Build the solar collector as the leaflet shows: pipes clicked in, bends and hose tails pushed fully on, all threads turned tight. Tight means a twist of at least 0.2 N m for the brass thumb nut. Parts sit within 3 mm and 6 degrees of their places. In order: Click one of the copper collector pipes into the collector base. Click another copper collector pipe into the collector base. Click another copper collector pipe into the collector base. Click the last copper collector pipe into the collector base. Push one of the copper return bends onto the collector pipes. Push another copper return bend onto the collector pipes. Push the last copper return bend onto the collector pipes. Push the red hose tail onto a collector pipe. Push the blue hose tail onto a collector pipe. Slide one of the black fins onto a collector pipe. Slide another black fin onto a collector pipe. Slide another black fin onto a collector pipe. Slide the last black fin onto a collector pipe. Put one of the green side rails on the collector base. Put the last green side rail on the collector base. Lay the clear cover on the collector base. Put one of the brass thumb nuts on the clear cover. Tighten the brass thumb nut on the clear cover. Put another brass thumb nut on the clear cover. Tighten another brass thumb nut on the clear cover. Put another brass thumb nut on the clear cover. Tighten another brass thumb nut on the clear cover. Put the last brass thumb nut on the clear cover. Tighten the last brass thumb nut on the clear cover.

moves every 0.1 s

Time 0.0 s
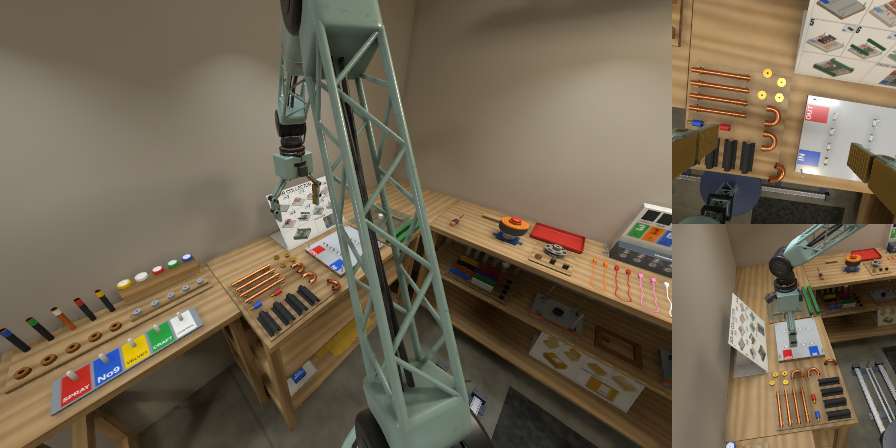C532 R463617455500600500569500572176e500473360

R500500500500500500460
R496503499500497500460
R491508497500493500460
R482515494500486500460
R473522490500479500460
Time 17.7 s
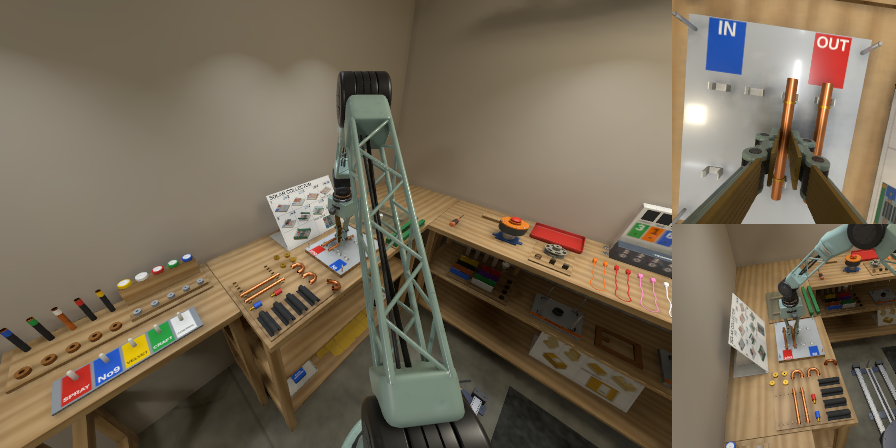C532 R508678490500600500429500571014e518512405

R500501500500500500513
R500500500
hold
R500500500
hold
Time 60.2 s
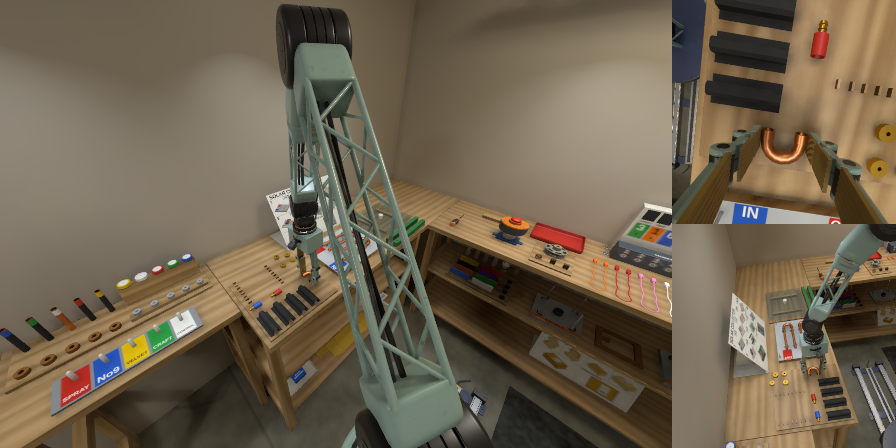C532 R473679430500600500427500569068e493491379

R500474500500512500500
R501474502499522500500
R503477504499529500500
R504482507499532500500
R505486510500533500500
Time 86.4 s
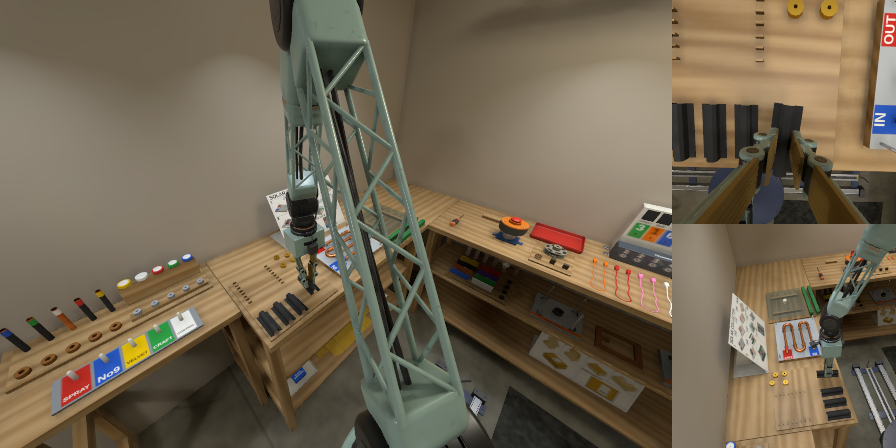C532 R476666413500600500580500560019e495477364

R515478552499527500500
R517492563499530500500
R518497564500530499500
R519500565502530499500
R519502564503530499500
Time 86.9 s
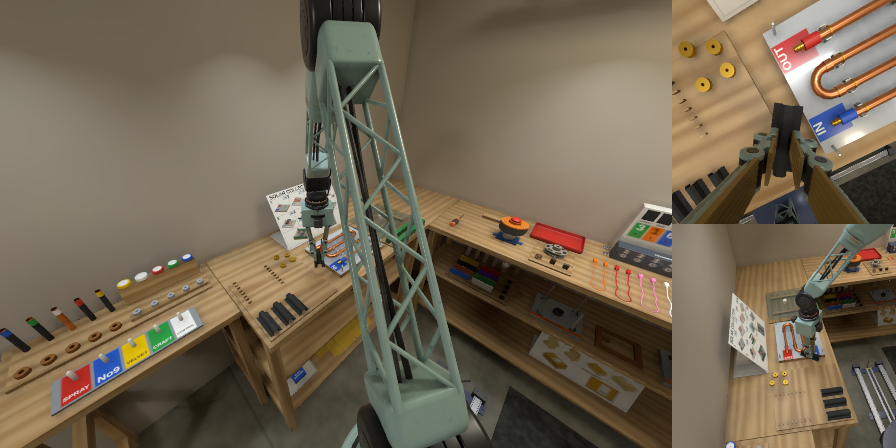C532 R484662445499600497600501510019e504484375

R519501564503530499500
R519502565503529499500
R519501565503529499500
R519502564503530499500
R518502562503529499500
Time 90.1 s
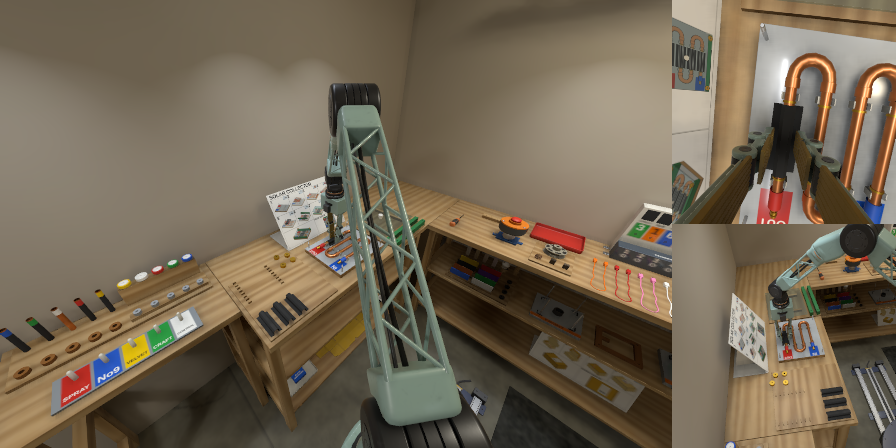C532 R499678499500600500571500429032e513518408

R500490500
R499480498500499500500
R495469488500495500500
R488467476500490500500
R481473460500484500500
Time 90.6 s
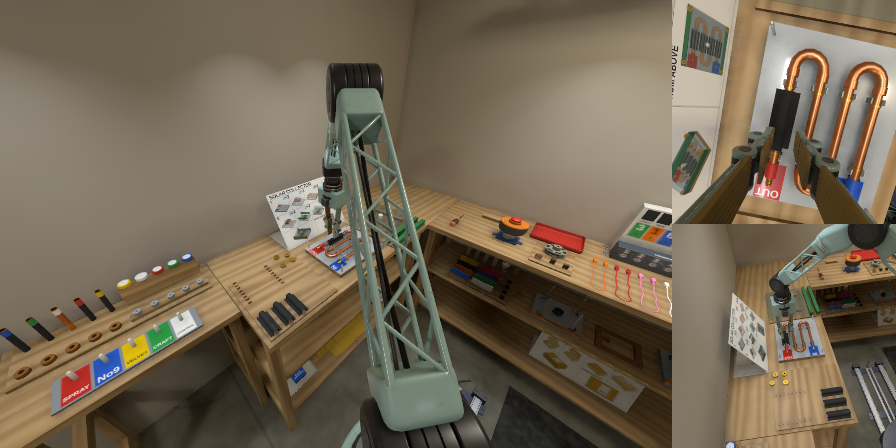C532 R496665492499600501578501437032e512509402

R475485449499481499500
R472496443498479499500
R471499442498479500500
R472500441498478500500
R472500441498478500500
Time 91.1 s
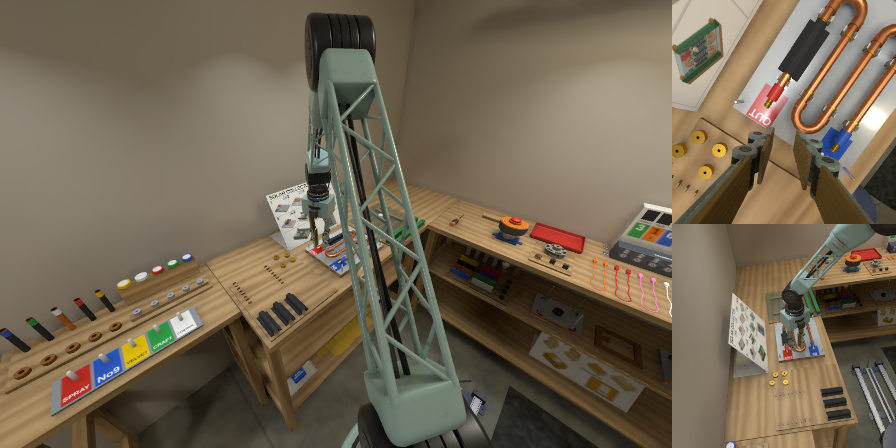C532 R482663461500600502596501471032e504492385

R472500441498479500500
R472500441497479500500
R472500442497479500500
R472501442497479500500
R472500441497478500500
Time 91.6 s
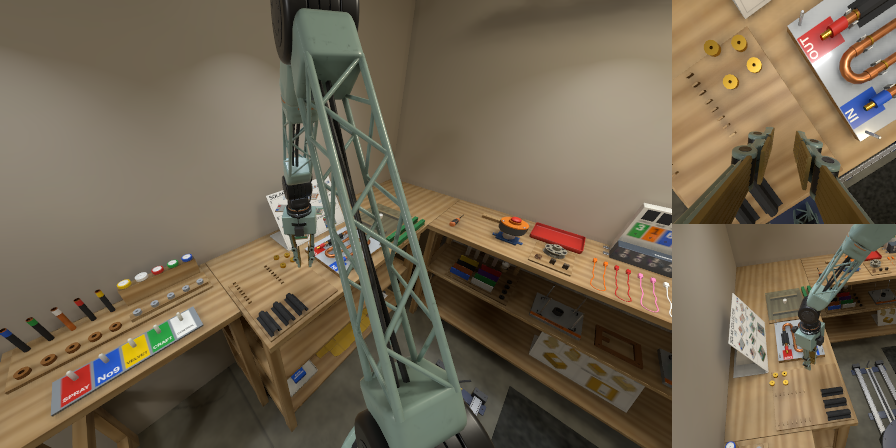C532 R468663430500600502599499510032e494481369

R471500442498478500500
R472501441498479500500
R472501441497479501500
R472501442497479501500
R472500443498479500500
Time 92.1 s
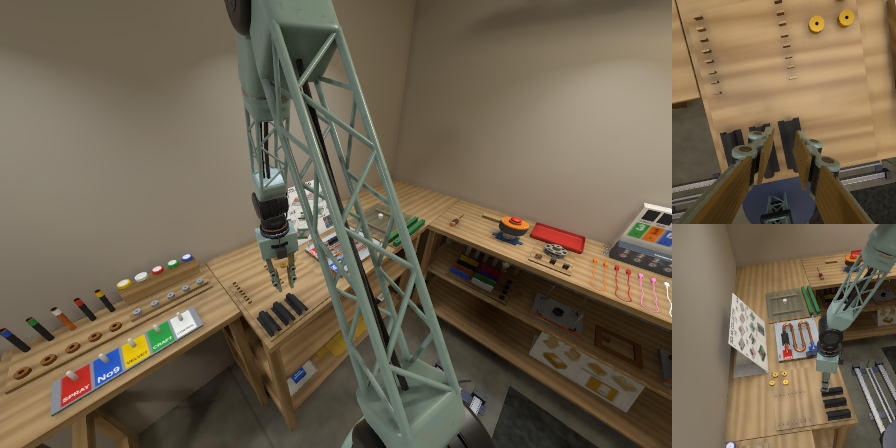C532 R453663398501600502588499548032e483474353

R473502444498479500500
R474505448497481501500
R480510458497485501500
R485514470497490501500
R492516484497494501500
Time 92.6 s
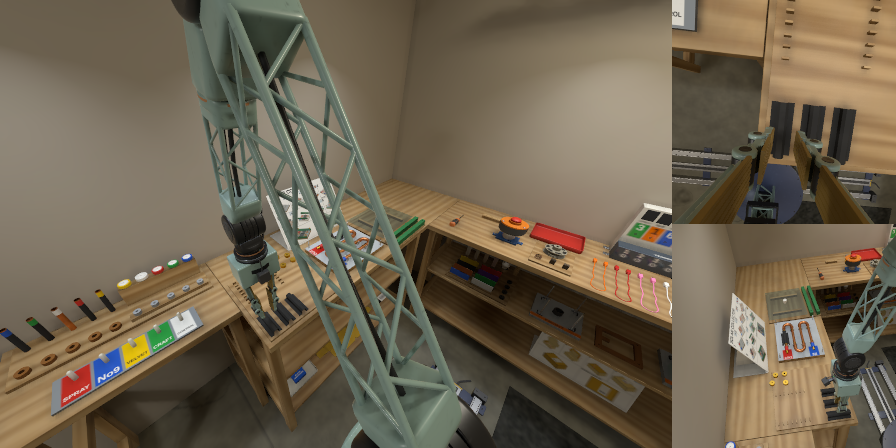C532 R443668376501600501572498570032e472473342

R497514495498497501500
R500509500
hold
hold
hold
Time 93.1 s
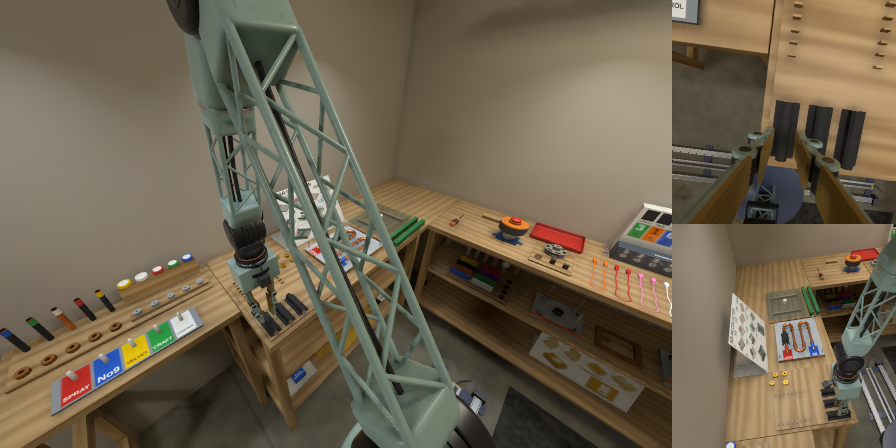C532 R443671376500600500570500571032e470475345

R500508501
R500516501
R499522501
R499521500
R500516500
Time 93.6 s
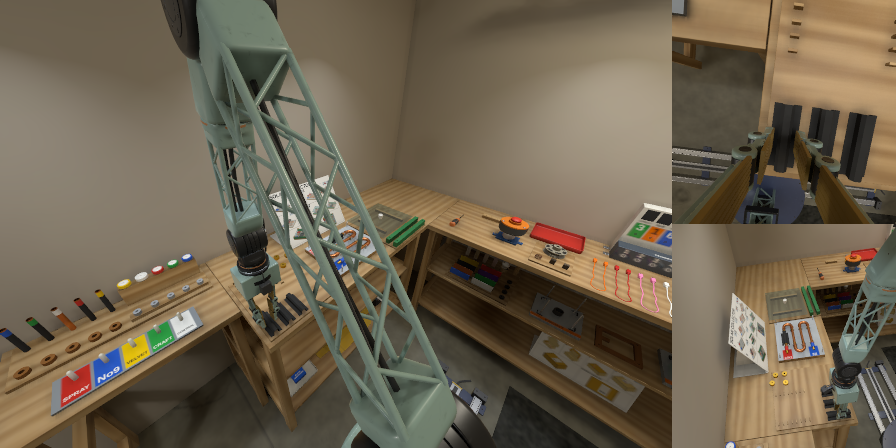C532 R443679376500600500570500571032e465481350

R500511500500500500468
R500505500
R500503500
hold
hold
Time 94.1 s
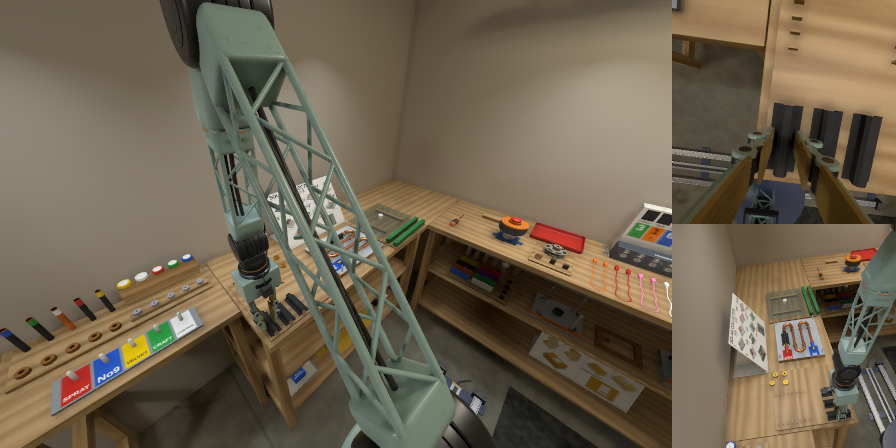C532 R443682376500600500570500571032e463483353

hold
hold
hold
hold
hold
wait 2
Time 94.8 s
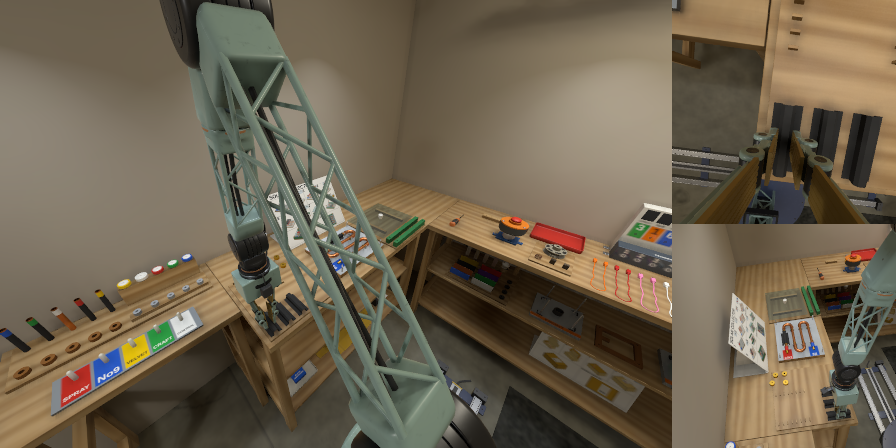C532 R443682376500600500570500571019e463483353

R500491500
R501479501500501500500
R504465505500505500500
R508459514500509500500
R517465529499515500500
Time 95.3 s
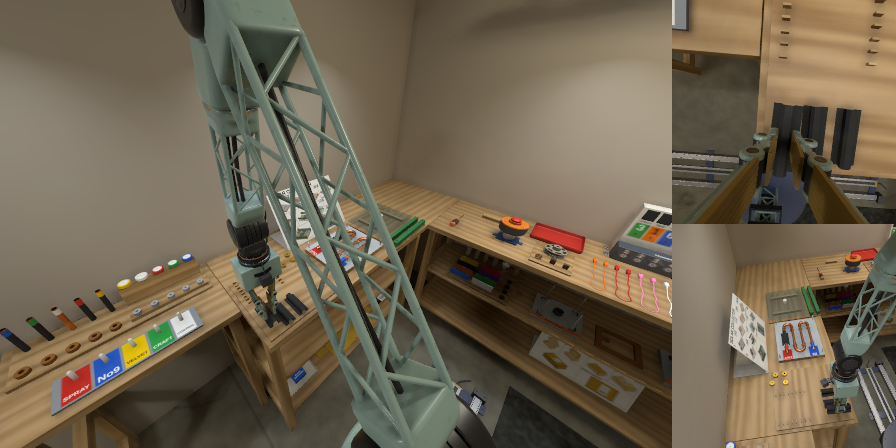C532 R445669379500600500575500566019e472474346

R525477545499519500500
R531490554499521500500
R533497556501521499500
R534500556502521498500
R534501556502521498500
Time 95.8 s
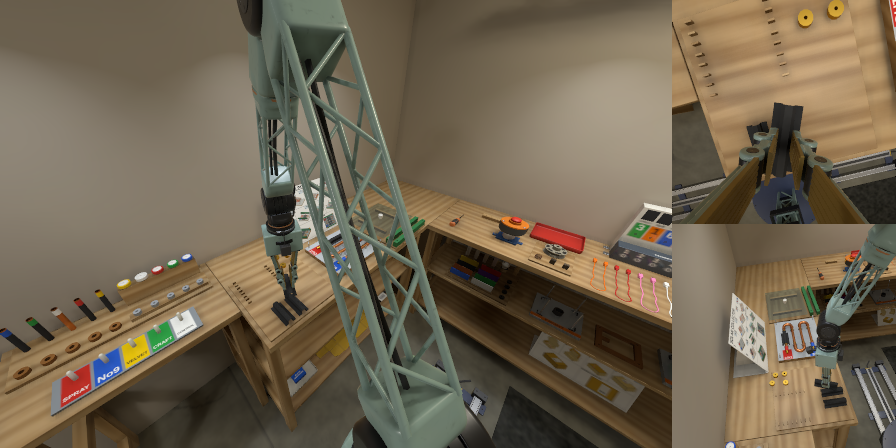C532 R459662405498600498594502534019e488475357

R534501556502522498500
R534501557502522498500
R534501556502521498500
R534501556502521498500
R533501556503521499500
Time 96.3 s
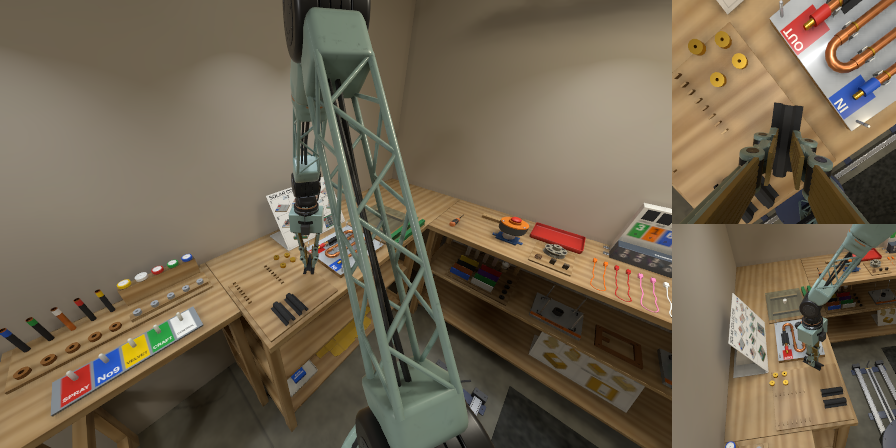C532 R476662435499600497600501495019e500482372

R533502557503521499500
R534502556502521499500
R534501556502522499500
R534501556502522499500
R533501556502521498500
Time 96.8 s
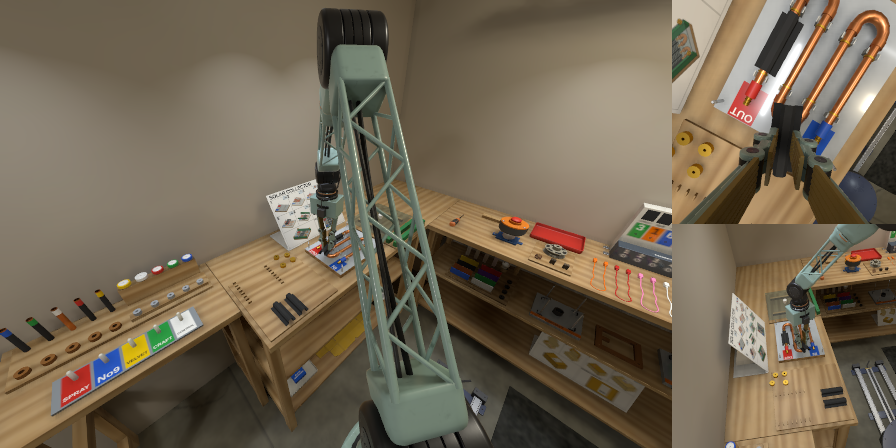C532 R493662464499600498590500457019e511492386

R532503555502520498500
R530504551502519499500
R526507542503515499500
R519510532503511499500
R511512519503507499500
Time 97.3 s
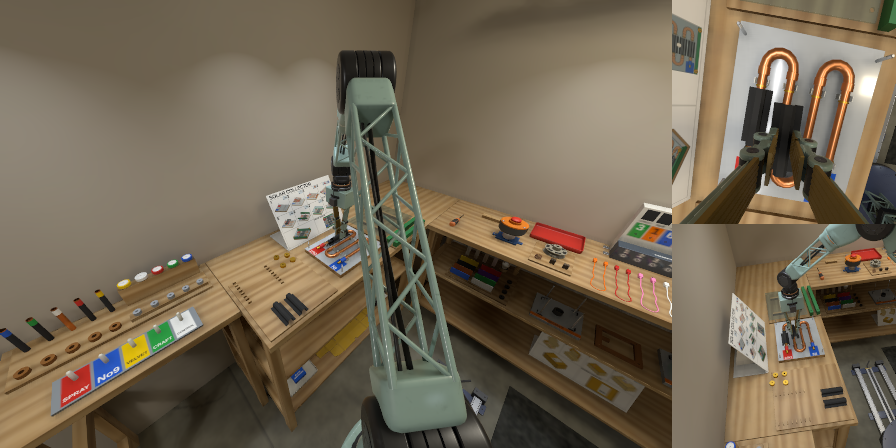C532 R507664488499600498573499432019e518505399

R505512508502504499500
R501509501
R499504500
hold
hold
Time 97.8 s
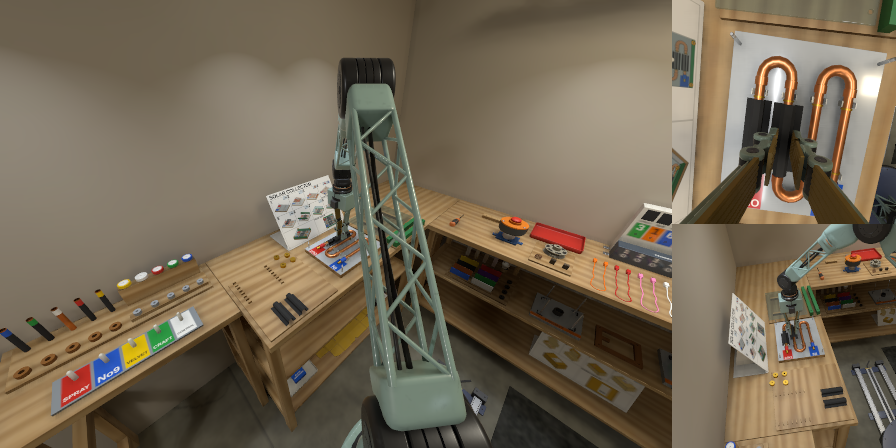C532 R508668490500600500571500430019e519507401

R499503500
R499507500
R499511500
R500514500
R500514500
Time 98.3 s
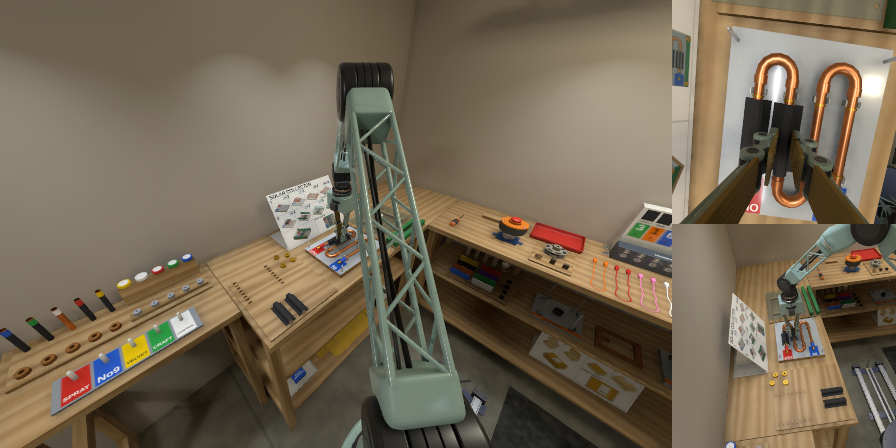C532 R508672490500600500571500430019e518509402

R500513500
R500511499
R500509500
R500506500
R500503500500500500513
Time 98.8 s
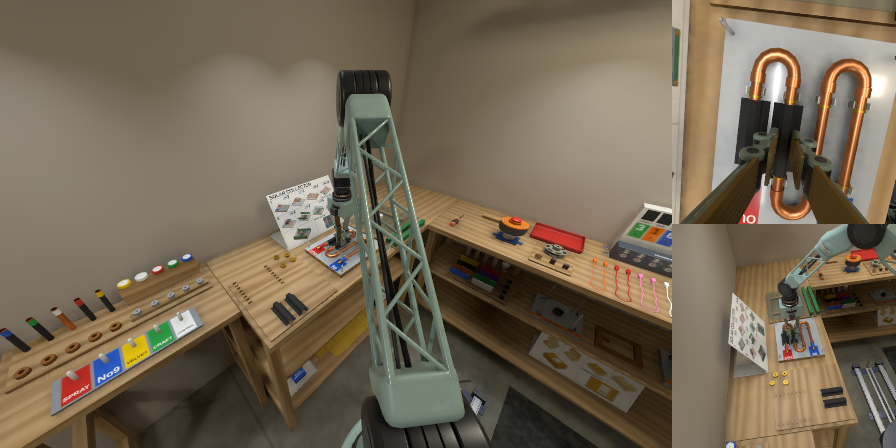C532 R508678490500600500571500430019e518512405

R500502500
hold
hold
hold
hold
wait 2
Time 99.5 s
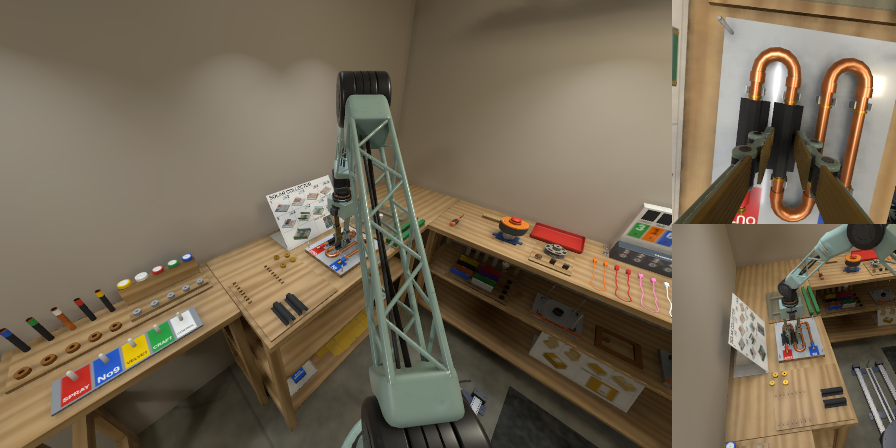C532 R508678490500600500571500430032e518512405

R500491500
R499481498500499500500
R495470490500495500500
R488467480500489500500
R480473464500483500500
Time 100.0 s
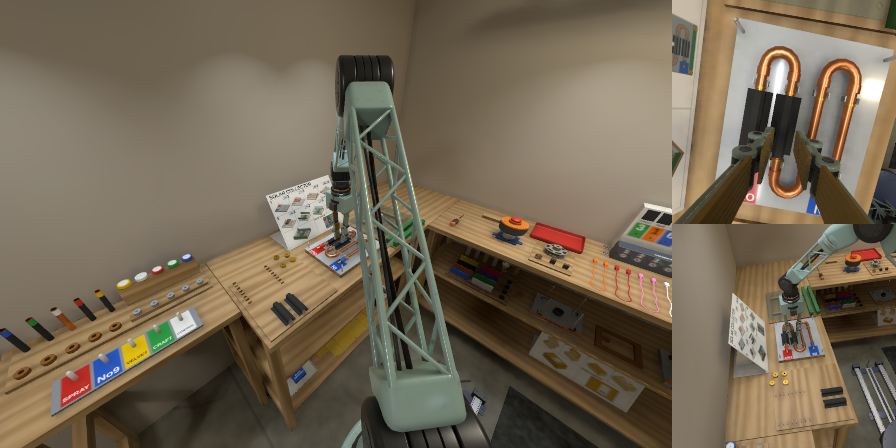C532 R505667486500600500577500436032e517504398

R474484452500479500500
R470495446499477500500
R470499444498476500500
R470500444498476500500
R469500445498476500500
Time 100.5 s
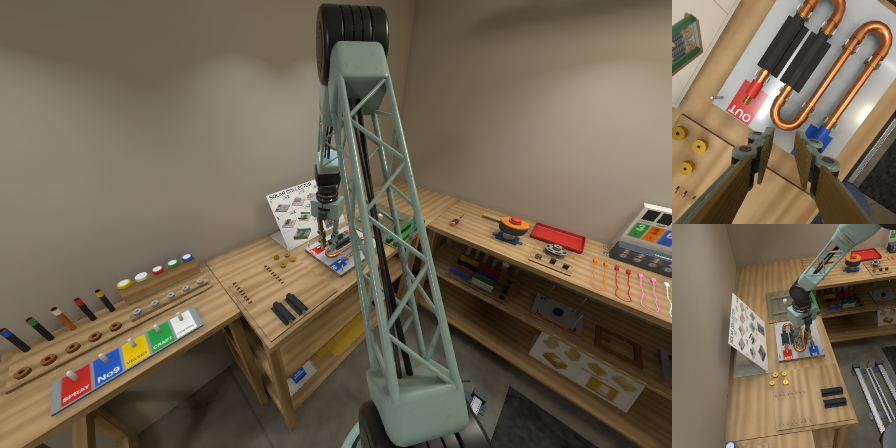C532 R491663458500600502596501472032e508488382

R469500445498476500500
R470501445497476500500
R470500444497476500500
R469501445497476500500
R469501445498476500500
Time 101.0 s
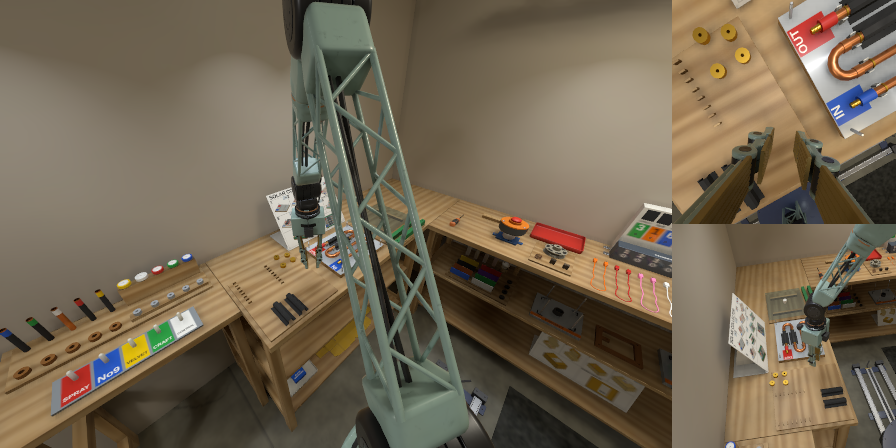C532 R475663428501600502599499516032e498479367

R470501445498477501500
R470500444497477501500
R470501445497476500500
R470503448498477500500
R473505451498479501500
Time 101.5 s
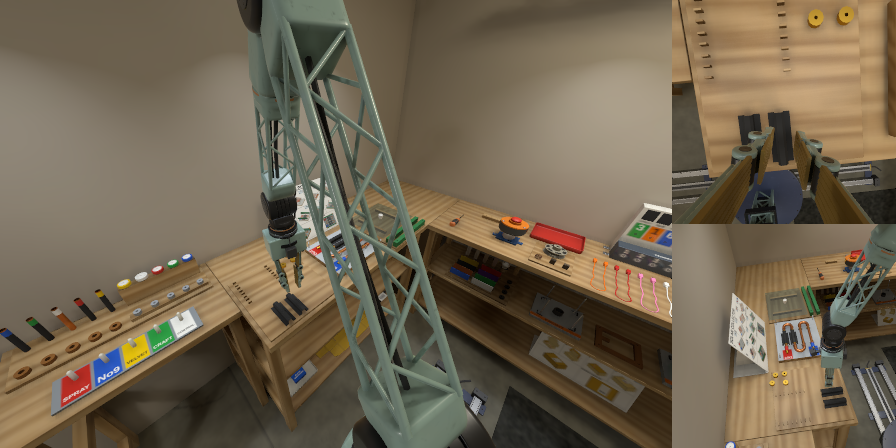C532 R460663399501600502583498556032e486473353

R479510461497484501500
R485514473497489501500
R492516487498493501500
R498514495
R500508499
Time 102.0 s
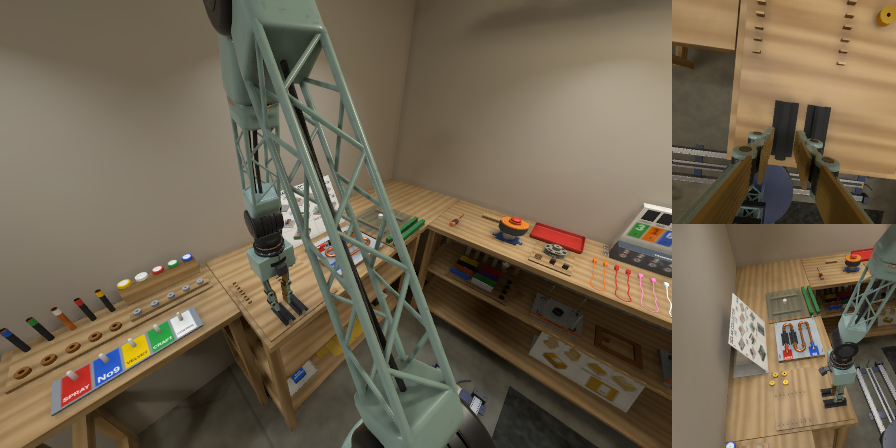C532 R454670386501600501570499571032e478475351

R500503501
hold
hold
hold
hold
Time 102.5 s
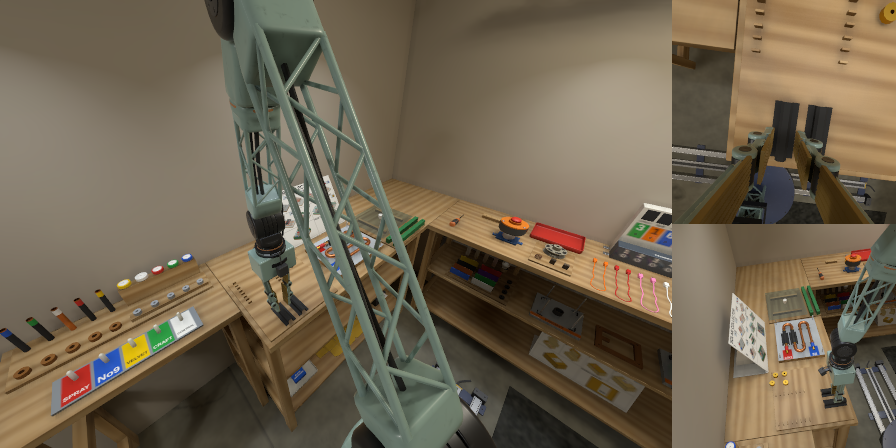C532 R454670387500600500570500571032e478476352

R499508500
R499516501499499500500
R498522501
R499522500
R500517499
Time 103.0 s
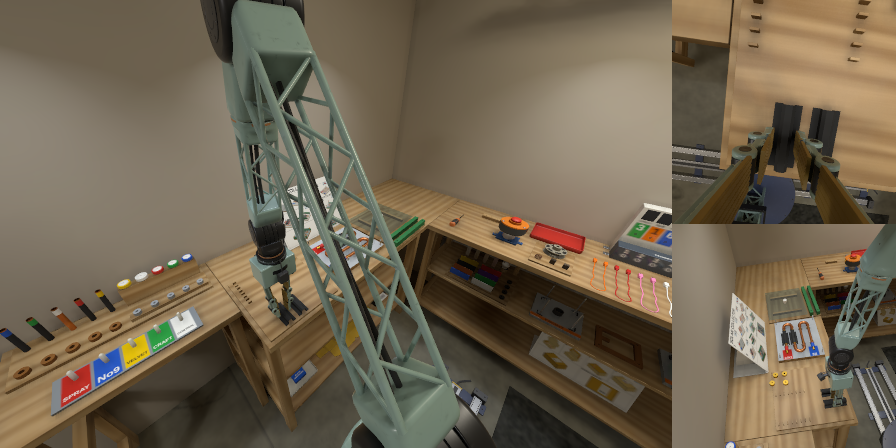C532 R453680387500600499570501572032e474481358

R500512500501500500468
R500505500
R500502500
hold
hold
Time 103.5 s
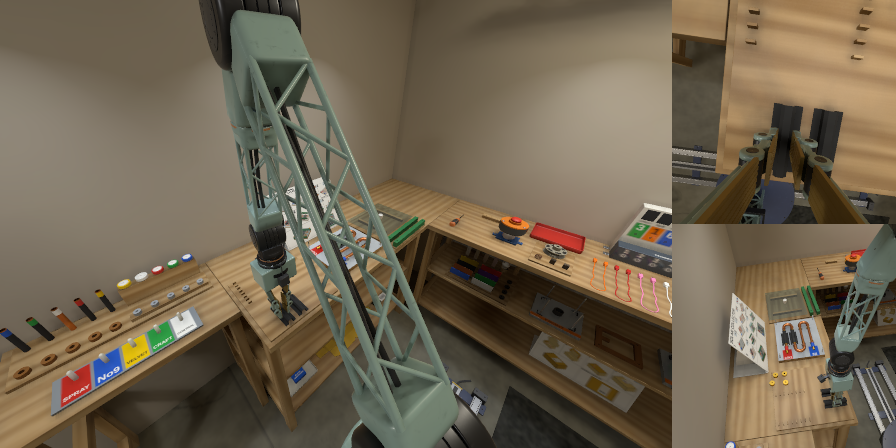C532 R453682387500600500570500572019e472484360

hold
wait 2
R500492500
R500481501500501500500
R503466504500506500500
R508459511500511500500
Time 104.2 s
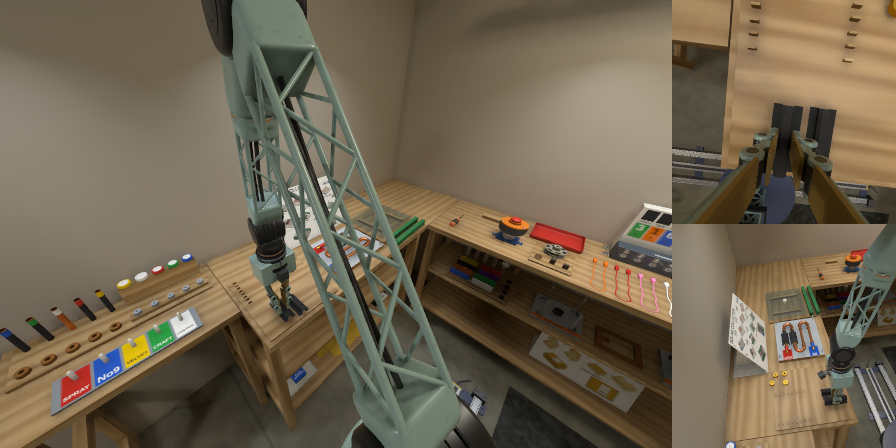C532 R454674387500600500572500569019e476478355

R518464525499516500500
R528476540499521500500
R534489550499523500500
R537496552500524499500
R537500553502524498500
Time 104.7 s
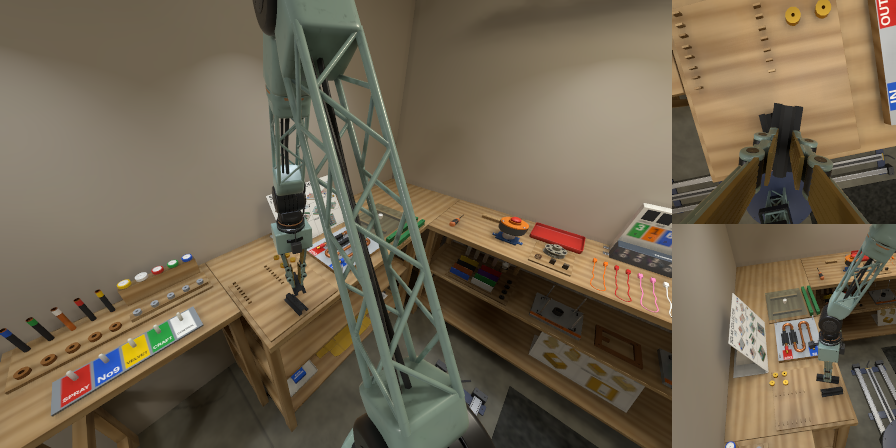C532 R467662408498600498592502538019e493474358

R537501552502524498500
R537501552502524498500
R538501552502524498500
R537501552502524498500
R537501552502524498500
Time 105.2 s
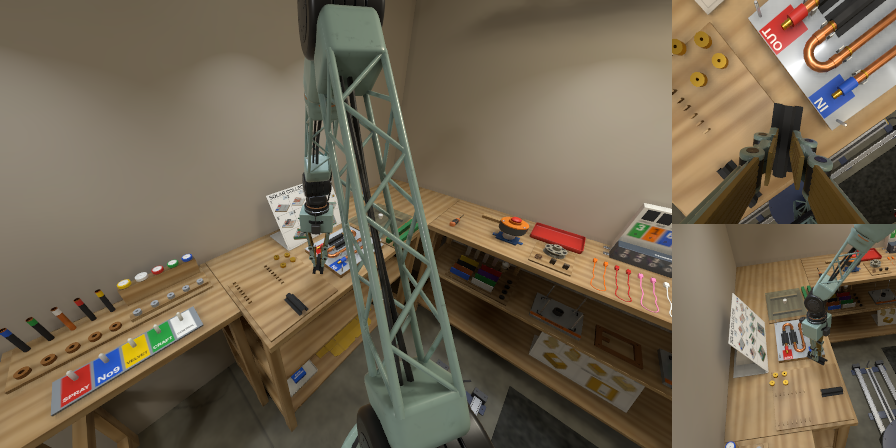C532 R486662435499600498600501495019e505480372

R537502552502523499500
R537502553502523499500
R537501552502524499500
R537501552502524498500
R536503549502522498500
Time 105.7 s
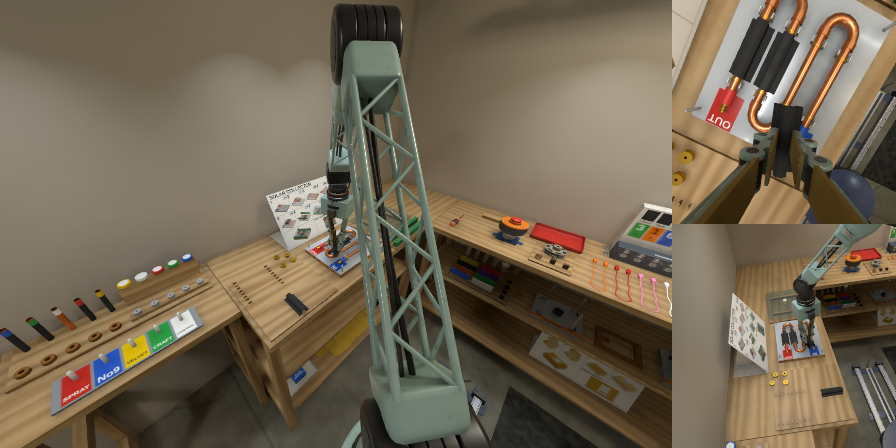C532 R504662463499600498588500453019e517490386

R533504546502521499500
R527507538502517499500
R521509529502512499500
R512512517503508499500
R505513507502505499500
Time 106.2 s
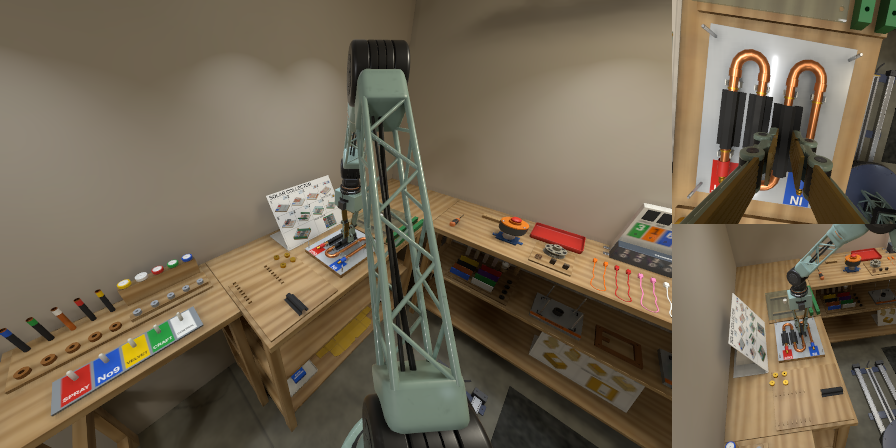C532 R517665481499600498572500431019e524500396

R501508501
hold
hold
hold
hold
hold
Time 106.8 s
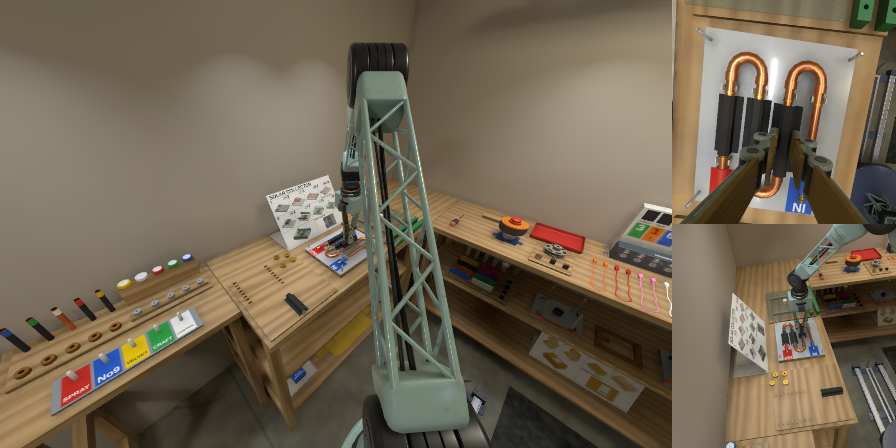C532 R517667481500600500571500430019e524501396

R500505500
R500509500
R500513500
R500513500
R500514500
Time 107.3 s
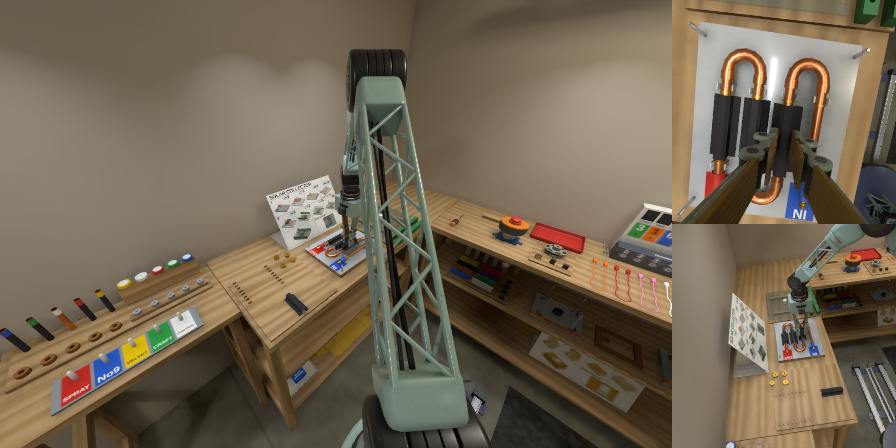C532 R517672481500600500571500430019e524504399

R500513500
R500511500
R500508500
R500506500
R500504500500500500513
